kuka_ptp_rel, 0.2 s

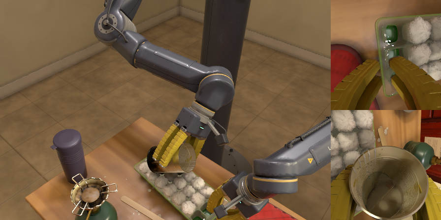R joints 46 -2 -95 85 46 -118 65, 527 112 114, 64 -16 -75, 68 -35 65, 70. L joints 29 40 -51 80 93 -73 28, 533 264 27, 3 -43 -90, -23 -88 41, 12. Camera 1011 404 781, -64 -41 -65, -55 84 1

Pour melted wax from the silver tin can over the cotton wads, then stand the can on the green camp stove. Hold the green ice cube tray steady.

R: PTP_REL {A1 0.52, A2 1.23, A3 0.75, A4 1.93, A5 -0.16, A6 1.48, A7 -0.06}
R: GRIP(60.2)
L: GRIP(10.2)
